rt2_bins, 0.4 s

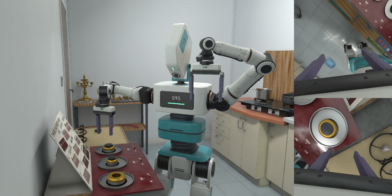R 264 -419 152, 0 0 -100, 3 -100 0, 76. L 286 200 416, 0 1 -100, 0 -100 -1, 128. Base. Camera 1514 491 638, -88 -44 -18, -44 90 -1

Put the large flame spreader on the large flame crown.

0 109 105 123 128 128 106 103 128 128 128 128 128 128 0 128 128 128
